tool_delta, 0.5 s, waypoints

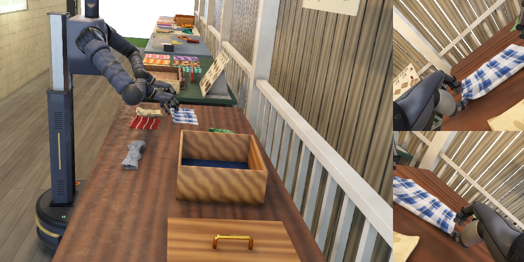R -83 629 2072, 39 92 6, 91 -40 14, 21, tips 15 29 124, 24 65 125, 6 65 125, -10 40 66, -21 39 59. L -111 630 2300, 40 92 4, -91 40 -7, 21, tips 15 -29 124, 24 -65 125, 6 -65 125, -10 -40 66, -21 -39 59. Base. Camera 686, 3 33 94, 100 -8 0

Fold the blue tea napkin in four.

R504520467520507472501t500500500m500500500r500500500l500500500 L503465472480507529499t500500500i500500500m500500500r500500500l500500499 B500500500
